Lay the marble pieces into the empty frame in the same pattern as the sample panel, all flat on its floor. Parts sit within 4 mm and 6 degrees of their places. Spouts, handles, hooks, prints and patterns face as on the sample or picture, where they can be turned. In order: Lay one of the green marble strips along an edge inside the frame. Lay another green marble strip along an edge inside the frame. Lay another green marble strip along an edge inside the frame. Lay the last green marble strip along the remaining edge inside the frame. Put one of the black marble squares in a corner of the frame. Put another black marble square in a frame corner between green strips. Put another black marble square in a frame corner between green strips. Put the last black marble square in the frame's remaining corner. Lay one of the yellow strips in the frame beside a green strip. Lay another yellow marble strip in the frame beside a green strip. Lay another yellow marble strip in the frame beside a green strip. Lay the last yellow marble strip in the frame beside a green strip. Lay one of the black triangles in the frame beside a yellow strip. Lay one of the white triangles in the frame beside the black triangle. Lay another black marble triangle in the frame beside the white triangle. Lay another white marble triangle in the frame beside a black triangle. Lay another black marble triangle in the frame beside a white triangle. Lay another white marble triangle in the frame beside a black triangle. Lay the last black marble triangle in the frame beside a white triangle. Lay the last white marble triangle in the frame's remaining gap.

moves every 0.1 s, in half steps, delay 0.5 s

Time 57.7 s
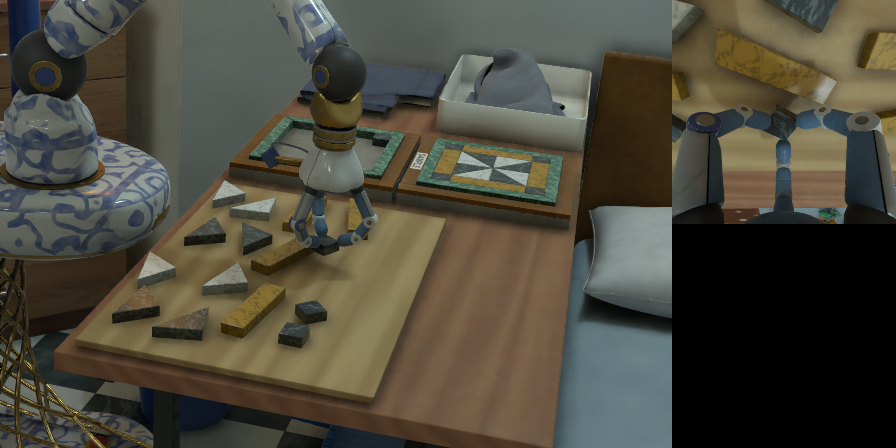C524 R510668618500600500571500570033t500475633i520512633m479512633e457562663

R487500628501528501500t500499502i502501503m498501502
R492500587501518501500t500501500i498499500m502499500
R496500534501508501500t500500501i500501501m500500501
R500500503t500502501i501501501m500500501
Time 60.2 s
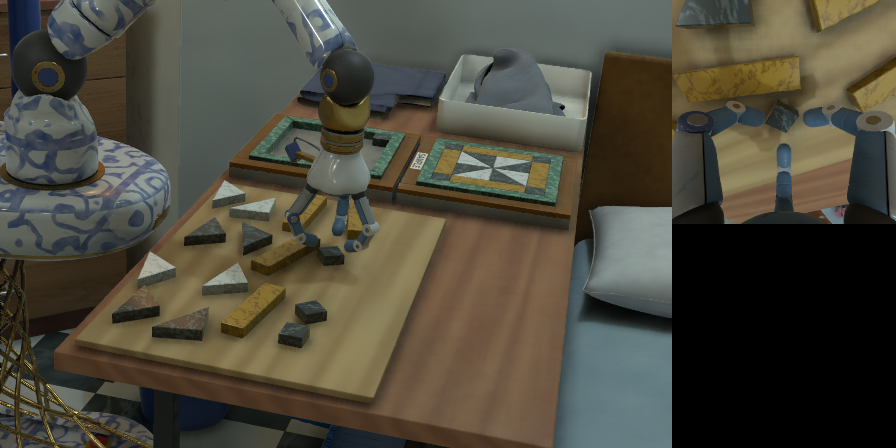C524 R513673618500600500595500532047t500468633i527516633m473516632e463567665

hold
R500506500
R499514499
R499516499
R500512500500498500500t500502500i498499500m502499500
R500506500t500508500i493496500m507496500
Rt500511500i490494500m510494500
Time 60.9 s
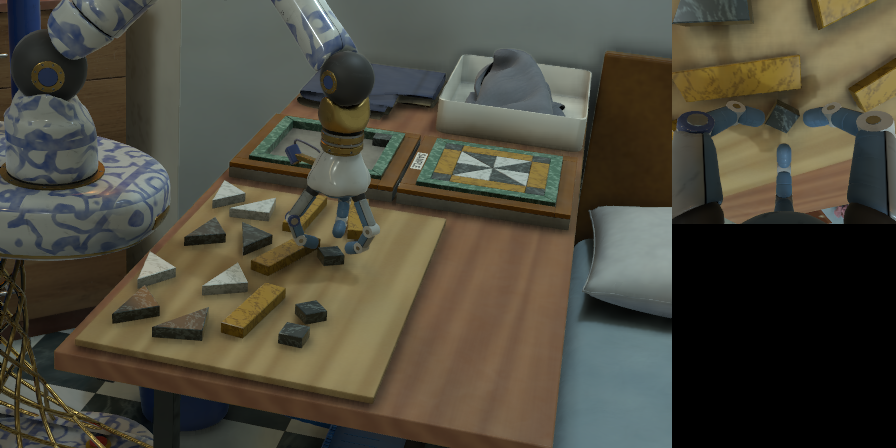C524 R513673618500600500595500532047t500468633i527516633m473516632e463567665

Rt500510500i490494500m510494500
Rt500501499i498499499m501499499
Rt500502498i496498496m504498496
R500500500t500503497i494497495m506497495
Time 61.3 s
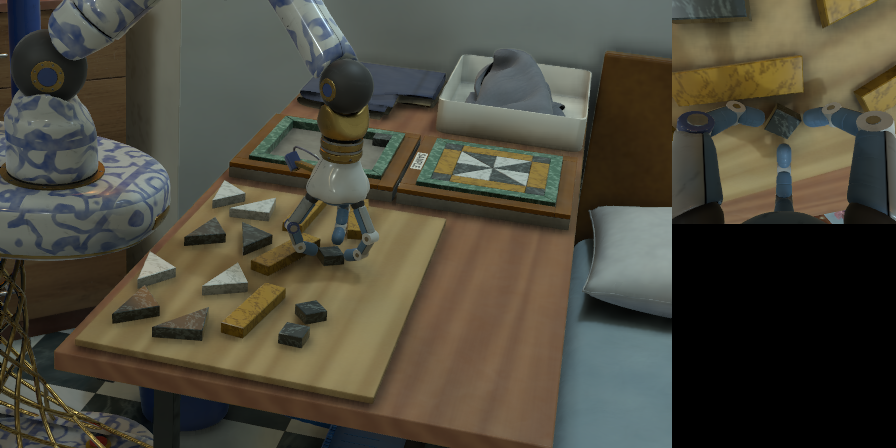C524 R513676618500600500594500533045t500469633i526515633m474515632e464569665

R500486500
R499470504
R498456520500502500500
R495450541501506501500
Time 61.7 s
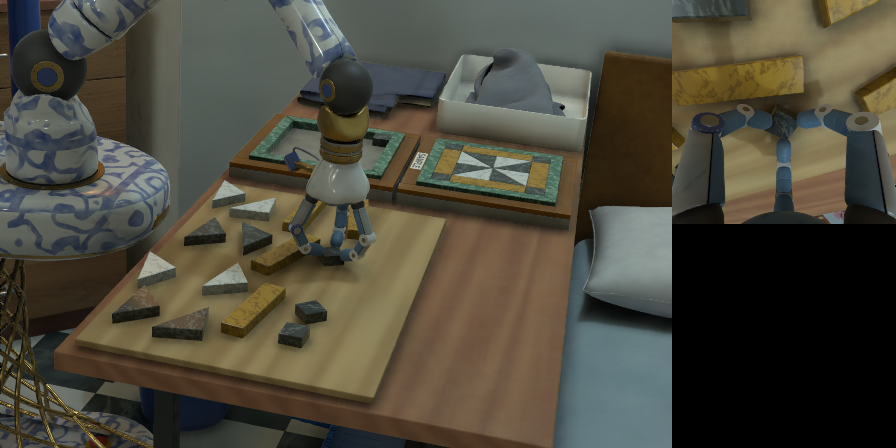C524 R513676618500600500594500533033t500476633i521512634m478512634e464568665

R491462570501510501500
R488480594500512500500e462476554
R487492613500512500500e461482562
R485498621501514501500e459486560
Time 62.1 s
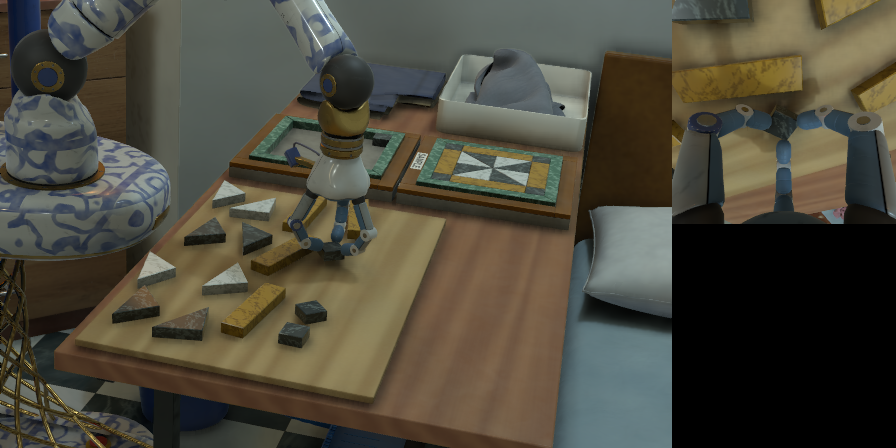C524 R513673618500600500594500533033t500476632i521512633m479512632e462567665

R485498624501516501500
R485500624500516500500
R485500624500514500500
R485500624501514501500
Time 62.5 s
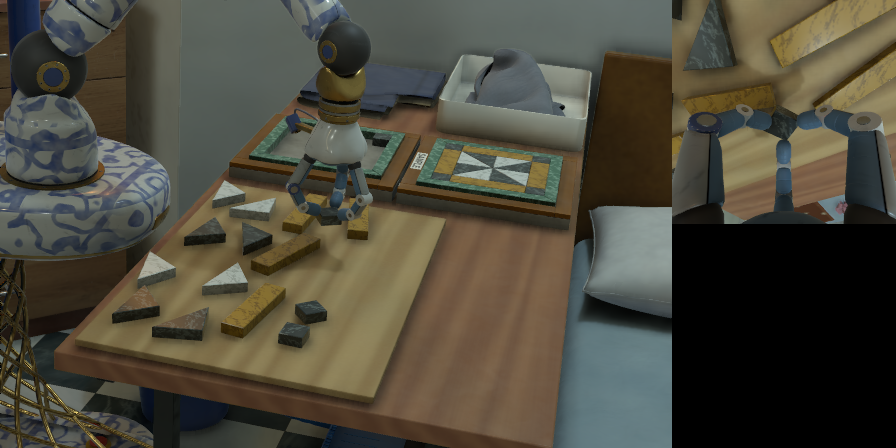C524 R511665636500600500597500525033t500476632i521512633m479512632e452560677

R485500624501516501500e467506554
R487500622501516501500e469510555
R485500624501514501500e470512551
R487500622500514500500
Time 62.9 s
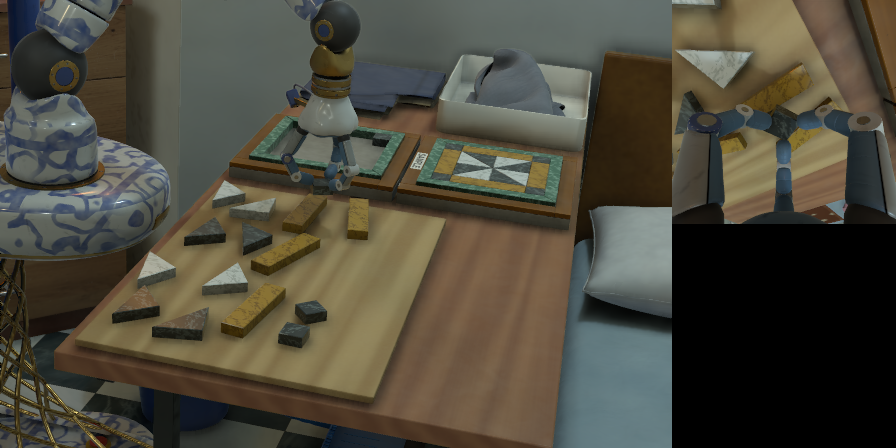C524 R508665663501600499599499514033t500476632i521512633m479512632e442558689

R487498622500516500500
R485500621503516500500
R487500622503516500500e477528549
R485500624500514500500
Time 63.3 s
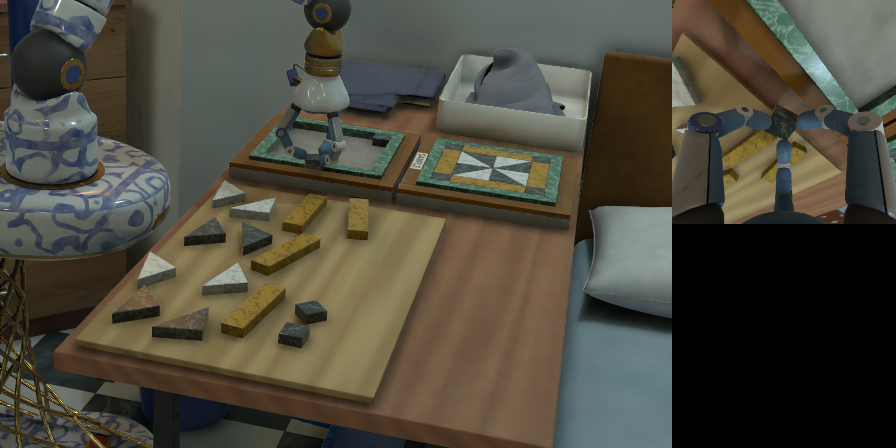C524 R505665691500600500600500502033t500476632i521512633m479512632e435560701

R486500620500514500500
R487500610503514500500
R490504588503510500500
R493508561501508499500
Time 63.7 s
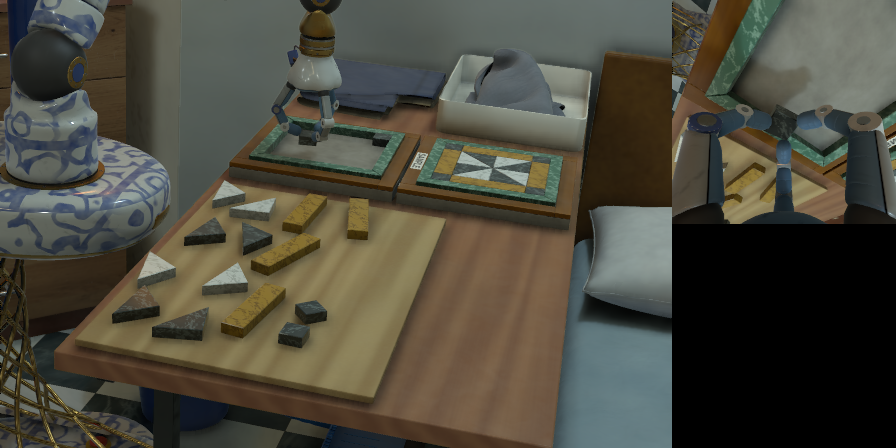C524 R502665718500600500600500490033t500476632i521512633m479512632e430565711

R497512533
R499514513
R500512503
R501510499
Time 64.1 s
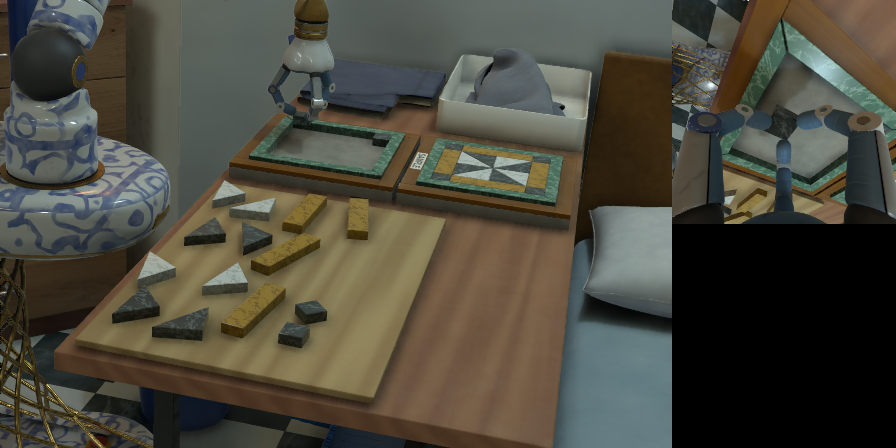C524 R499665744500600500598500480033t500476632i521512633m479512632e427572720

hold
hold
hold
hold
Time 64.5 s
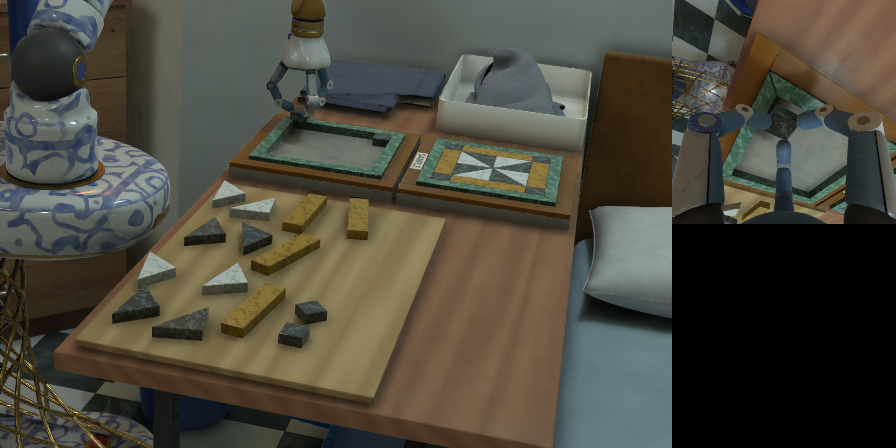C524 R498668751500600500597500477033t500476632i521512633m479512632e427575723

hold
R500500500501500501500
R500504500502500504500
R500512500e502510507
R499516501i494498497m506498497
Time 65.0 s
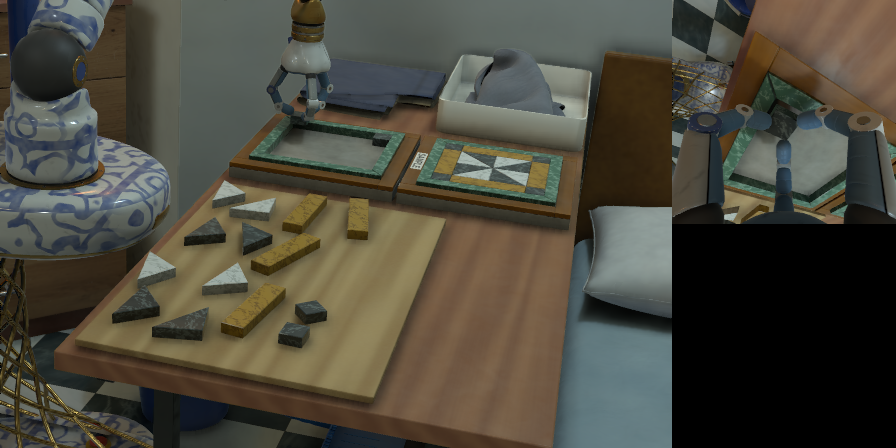C524 R498669750500600500597500477033t500476632i521512633m479512632e428575723

R496514504
R496512504t500503498i495498497m505498497
R496508504t500501499i498499499m502499499
Rt500499500i501500500m499500500
R500500500t500498500
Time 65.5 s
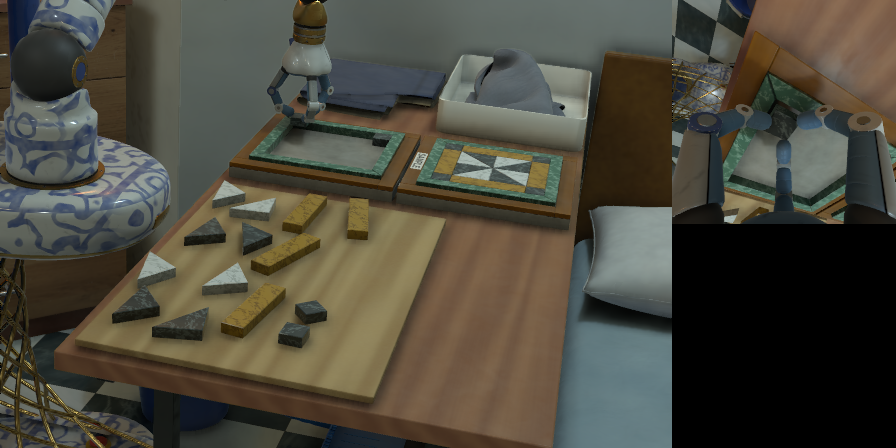C524 R498671750499600501597502477033t500476632i521512633m479512632e429577724

Rt500497500i502501500m498501500
Rt500495500i505503500m495502500
Rt500494500i505503500m495503500
hold
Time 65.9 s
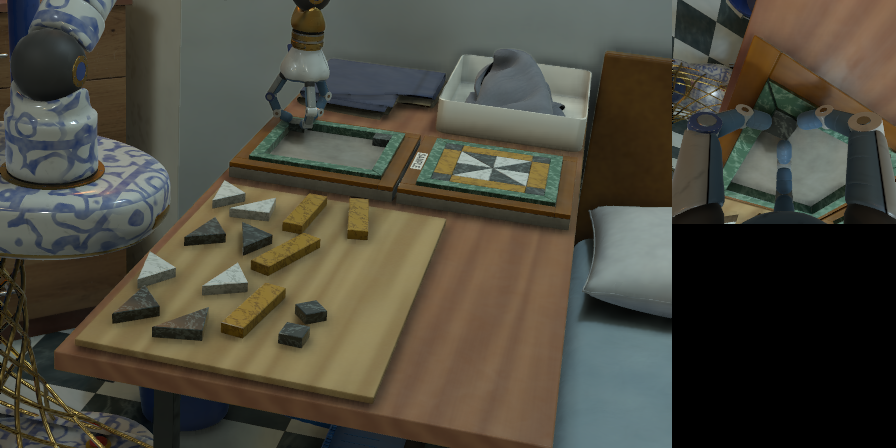C524 R497673751499600501597502477033t500476632i521513633m479513632e428578724

hold
R500492500i501501500
R500484494
R500478479
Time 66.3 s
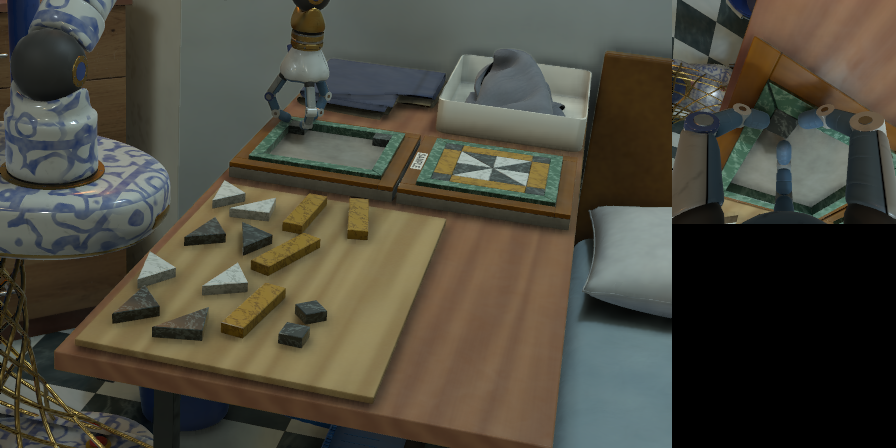C524 R497673751499600501597502477040t500472632i524514633m476514632e429578724

R499478459
R501482431500502500500
R503488404
R504494385e501464463
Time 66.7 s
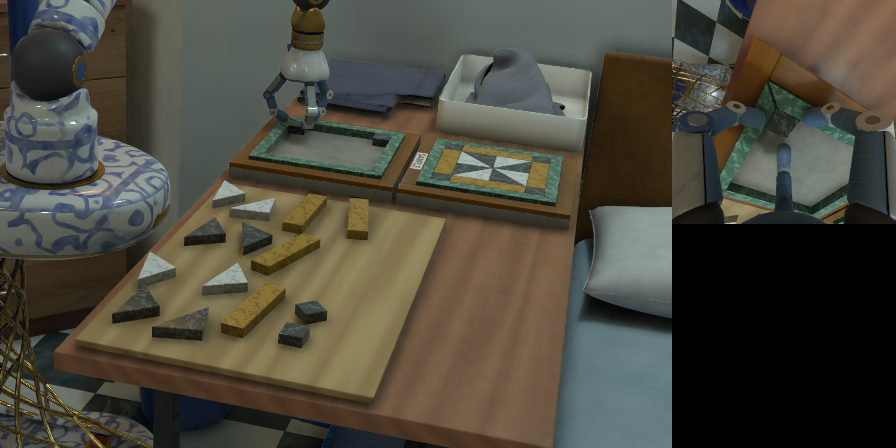C524 R497673751499600501597502477046t500469632i527515633m473516633e428577724

R501498377
R502500375497502500500
R503500374
R503500374
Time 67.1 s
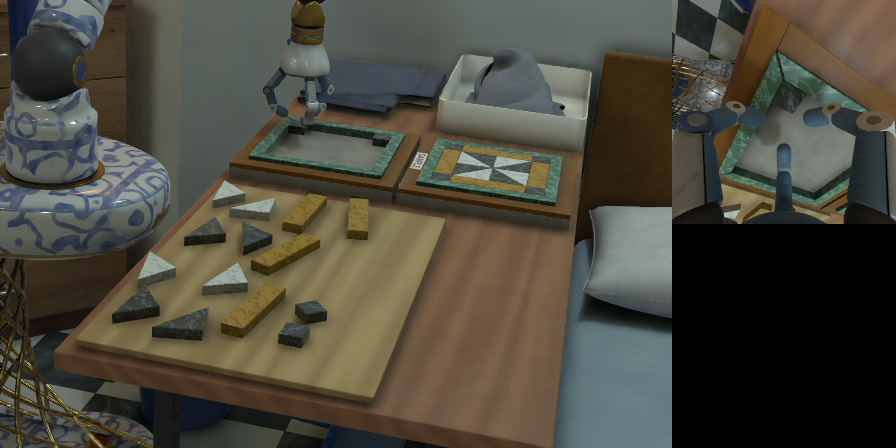C524 R498668740499600501597501476047t500469632i527516633m473516633e428569717

R502500372e520480456
R502500372500502500500e522486458
R503500374e526488456
R503498374e529490456
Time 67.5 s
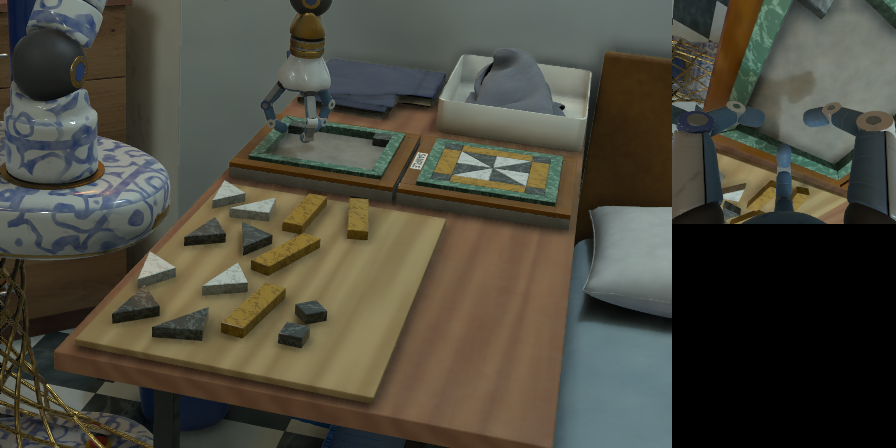C524 R498668713499600501597501476047t500469632i527516633m473516633e430561707

R503500374497502500500e533494457
R505500375e536500457
R503500374e539504454
R503500374499502499500e541506451
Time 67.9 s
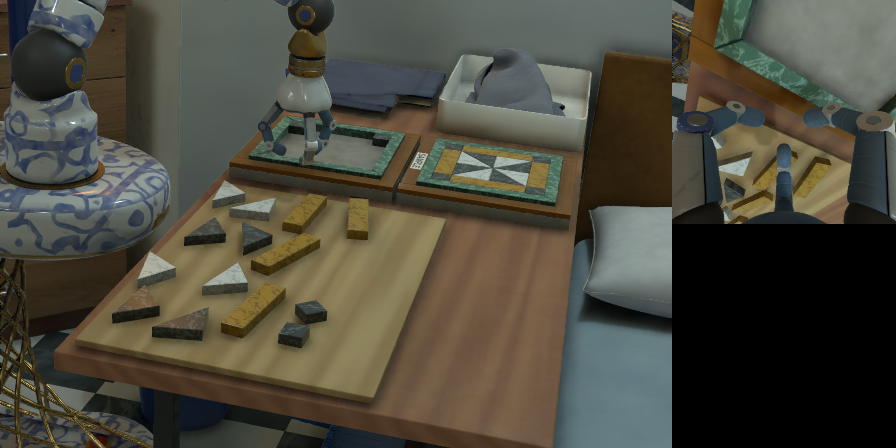C524 R499668684499600502597501475047t500469632i527516633m473516633e435557696

R503498374e543510450
R503500374
R503500374
R503500374499502499500
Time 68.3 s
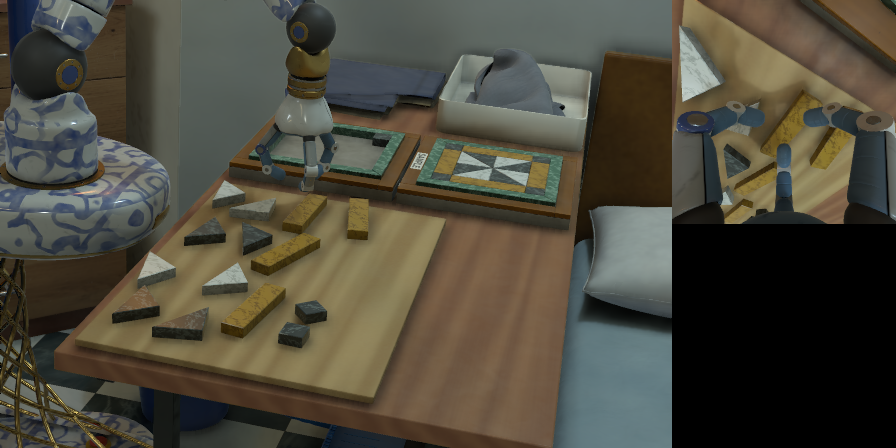C524 R500668657499600501597501474047t500469632i527516633m473516633e443557686

R505498375
R503498374497502500500e543534434
R502500375e540538431
R503500374499502499500e534540423
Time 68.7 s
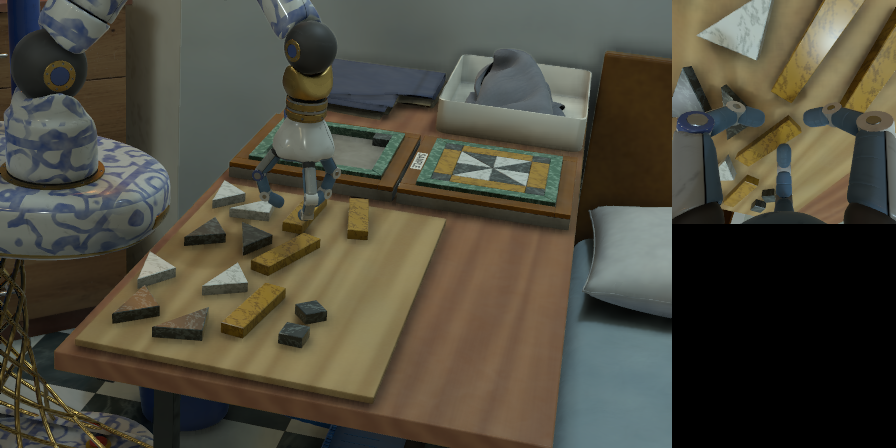C524 R500668628499600501596501473047t500469632i527516633m473516633e453560673

R503500374e530544416
R504506377e524548414
R504512382e517552413
R503518401499502499500e512550424
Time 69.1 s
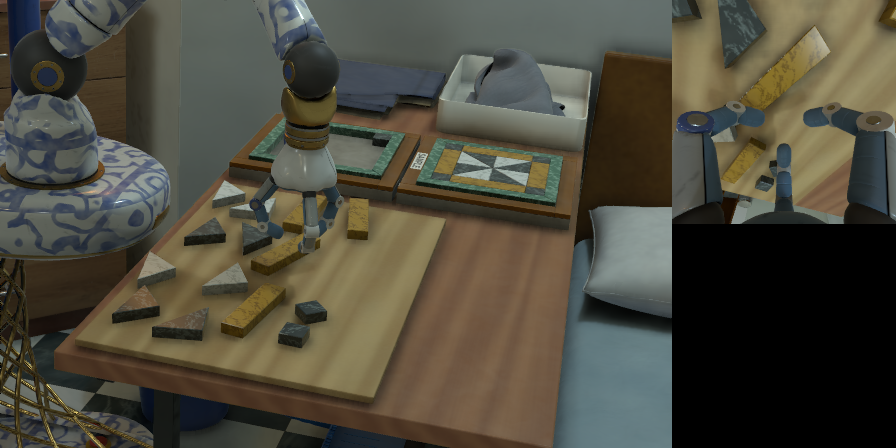C524 R501668604499600501596501472047t500469632i527516633m473516633e460565661

R503520425e507544442
R502518456
R502514480
R503506494
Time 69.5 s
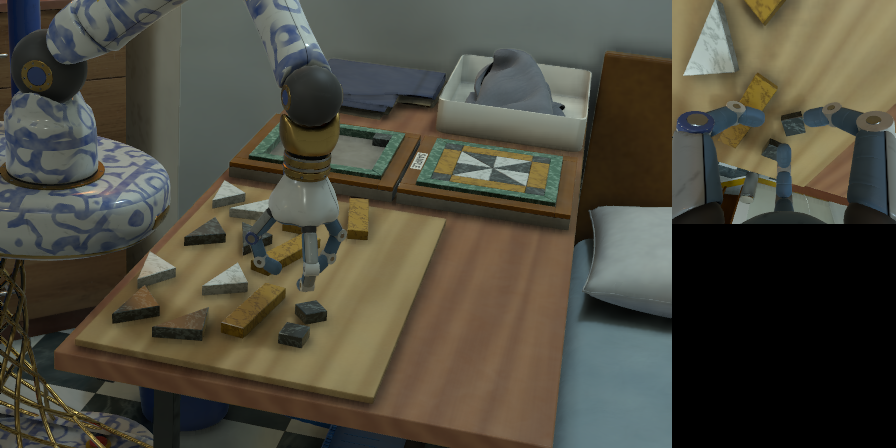C524 R501669573499600501596501471047t500469632i527516633m473516633e468578638

R501502499499500499500
hold
hold
hold
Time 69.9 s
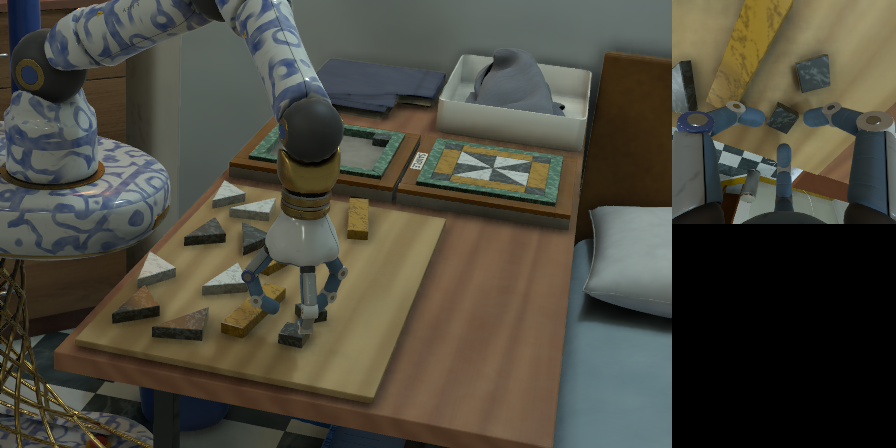C524 R501673559499600501596501471047t500469632i527516633m473516633e469585628

R499506501
R499514501
R499514501
R500512500t500502500i498498500m502499500
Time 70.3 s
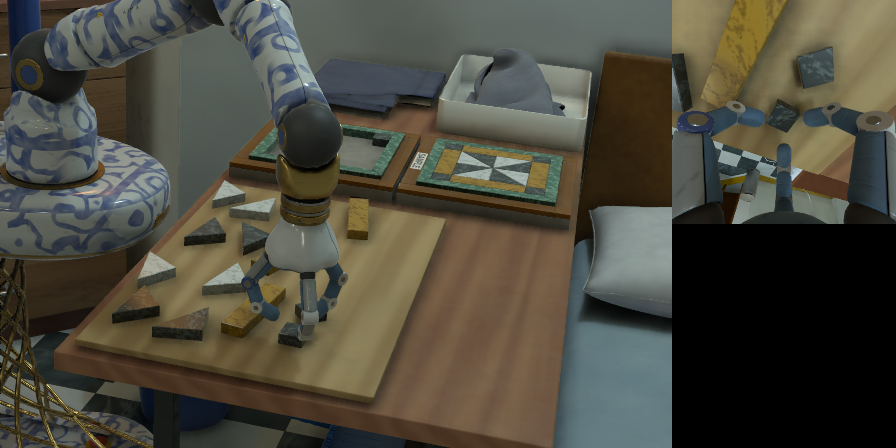C524 R502673558500600500596500471047t500469632i527516633m473516633e469585628

Rt500507500i493496500m507496500
R500502500t500511500i490494500m510494500
Rt500510500i490494500m510494500
Rt500501500i498499499m501499499
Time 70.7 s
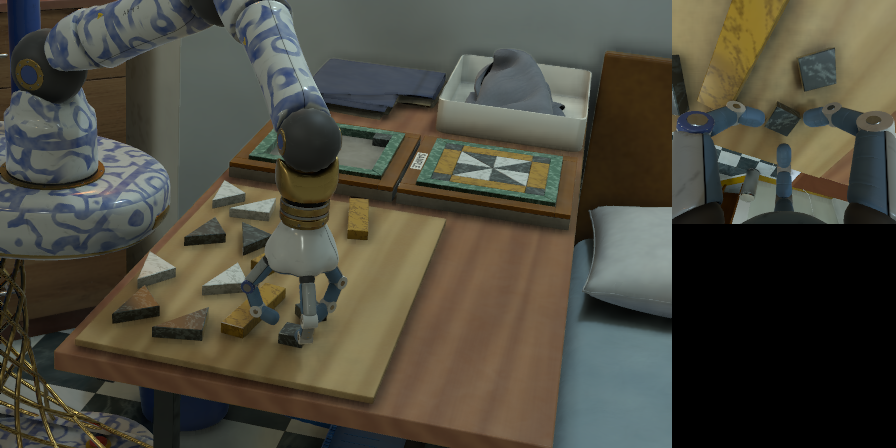C524 R502675558500600500596500471047t500469632i527516633m473516633e469586628

Rt500502498i496498496m504498496
R500500500t500503497i494497495m505497495
R499486501t500505497i493496496m507496496
R499470504
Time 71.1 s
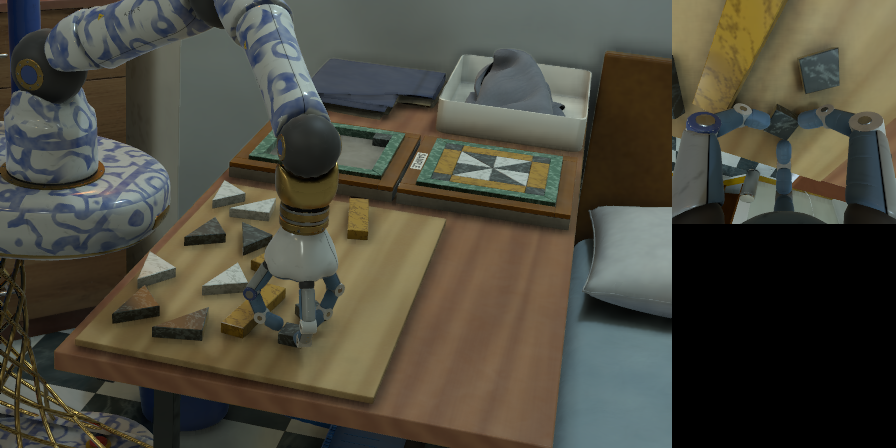C524 R502676558500600500596500471033t500476633i521512633m479512633e470586628

R498456520
R497450543500498500500
R494462573
R491478600e487446583
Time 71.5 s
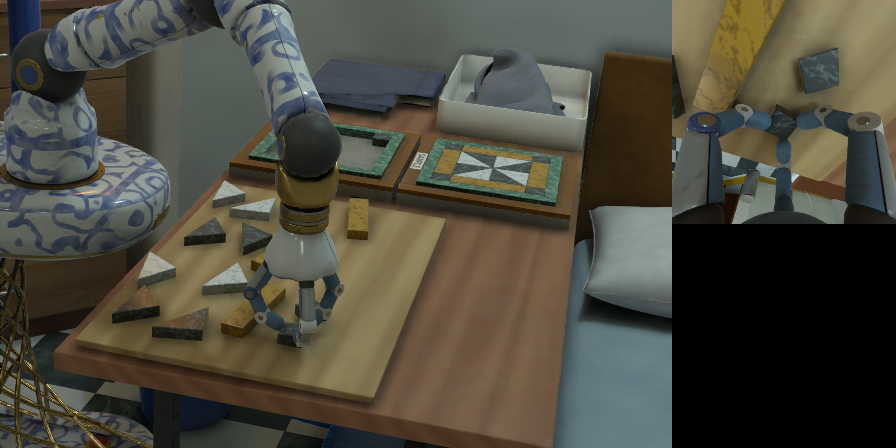C524 R502675558500600500596500471033t500476633i521512633m479512632e469586628

R489490620e481448593
R488496629501498501500e472448593
R488500632
R488500632
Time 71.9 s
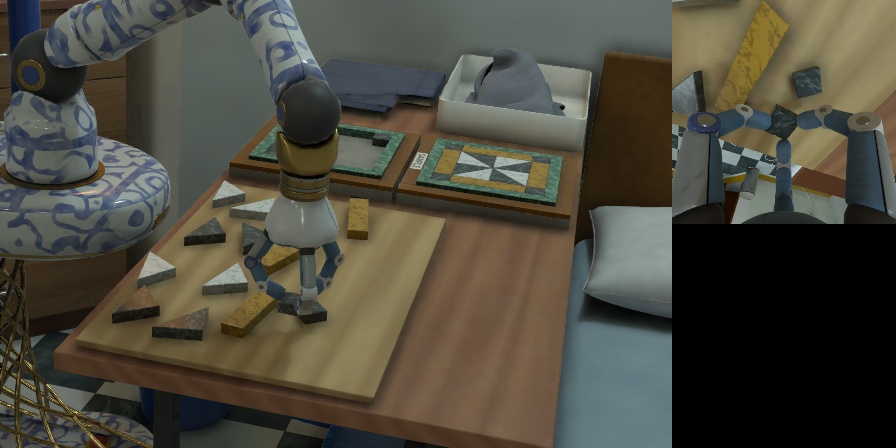C524 R501666568500600500596500471033t500476632i521512633m479512632e466576637

R488500632500498503500
R488500632e450468576
R488500632501498501500e448474569
R488500632e445476561
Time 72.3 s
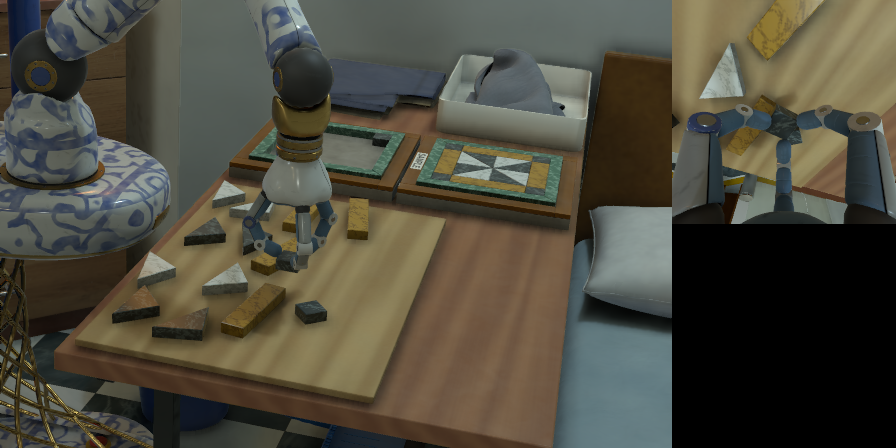C524 R499665595501600500596499472033t500476632i521512633m479512632e460565657

R487500631501498501500e446480554
R488500632e446484551
R488498632501498501500e449488545
R490498631e451492542
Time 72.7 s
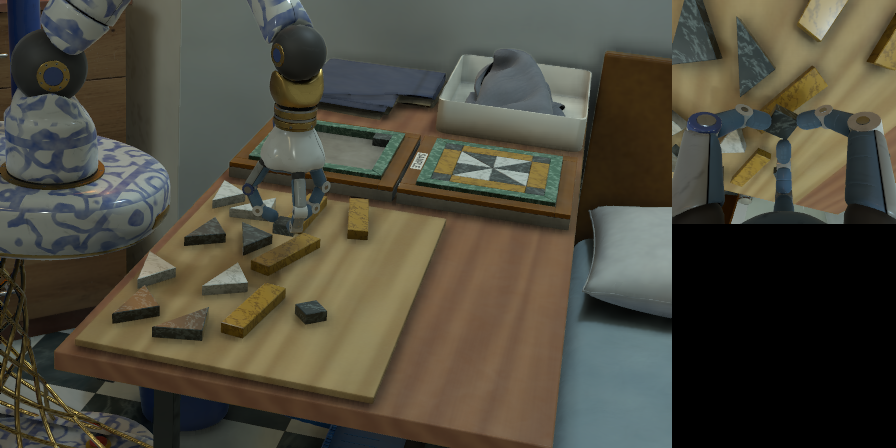C524 R496665624500600499596499474033t500476632i521512633m479512632e449557673

R490500628e455496541
R488500629501498501500e461500540
R488500629e465504541
R490500631e468510544
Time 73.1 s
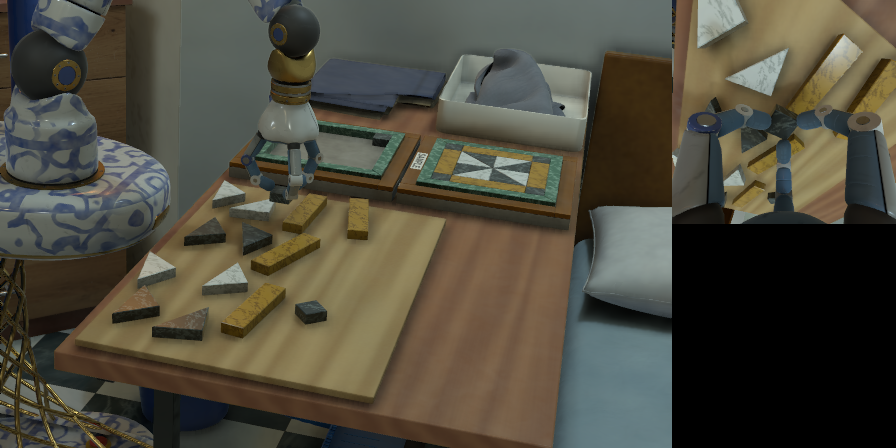C524 R493665653500600499597500475033t500476632i521512633m479512632e436553685

R491500627503498500500e472514542
R490500615
R492502592
R496508567500498500500
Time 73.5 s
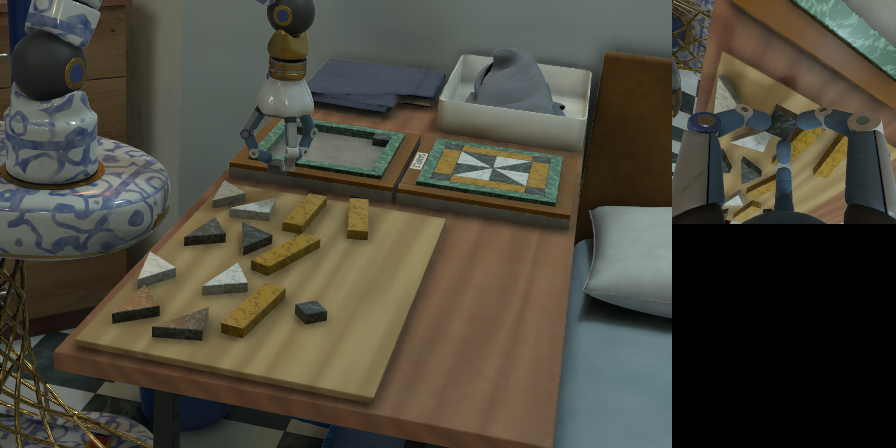C524 R491665679500600499597500476033t500476632i521512633m479512632e429553692

R499512537
R501514514
R500514503
R500510500
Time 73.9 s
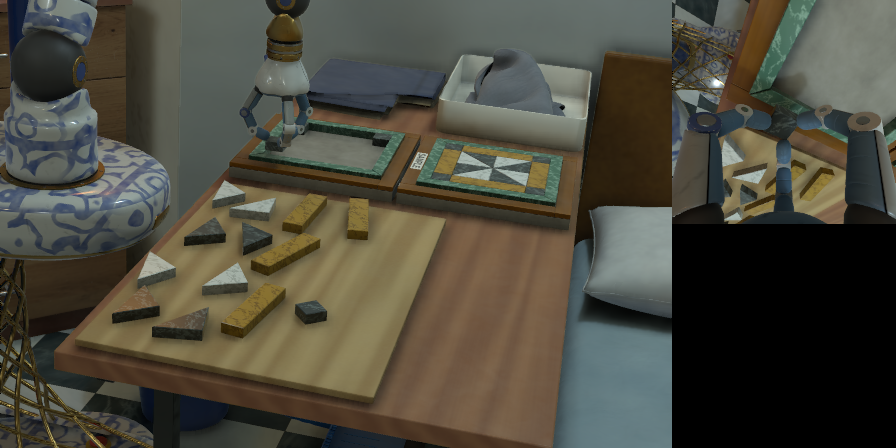C524 R489665707500600500597500476033t500476632i521512633m479512632e422556703

hold
hold
hold
hold
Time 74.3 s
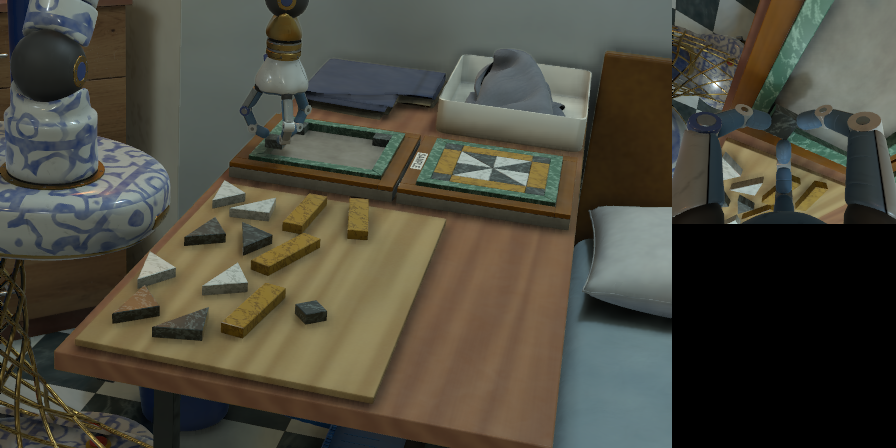C524 R489668712500600499597500477033t500476632i521512633m479512632e422559707

hold
R501502499503500500500
R503506500
R503512500501498499500
R500518500
R497516497
R494510495t500504498i495497498m505498498
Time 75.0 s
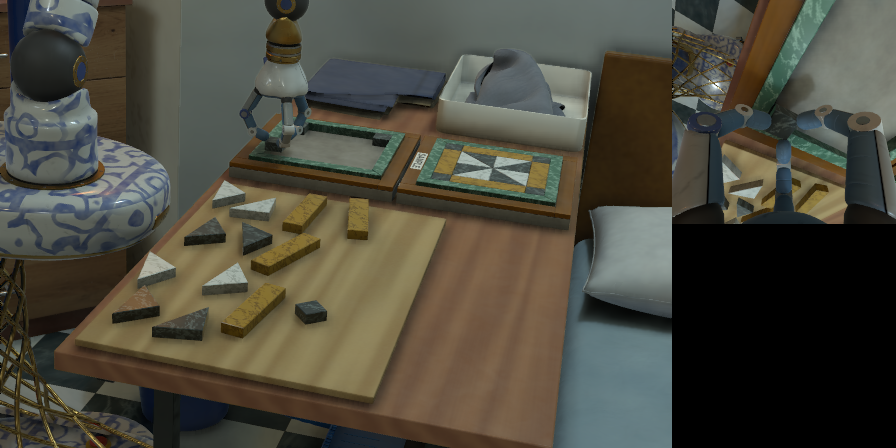C524 R489669712500600500597500477033t500476632i521512633m479512632e423559706

R494506497t500501499i498499499m502499499
Rt500499500i501500500m499500500
Rt500498500i501501500m498501500
Rt500497500i502501500m497501500
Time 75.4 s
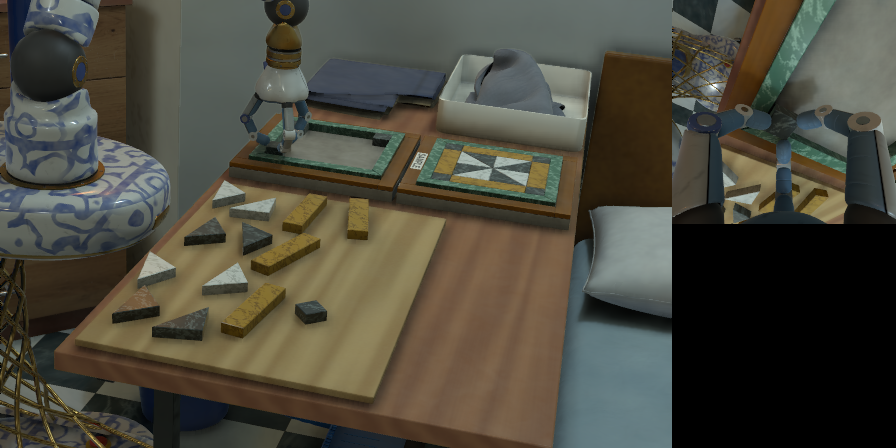C524 R489672712500600501598500478033t500476632i521512633m479512632e424560707

R500500500t500495500i505503500m495503500
Rt500494500i505503500m495503500
Rm496503500
hold
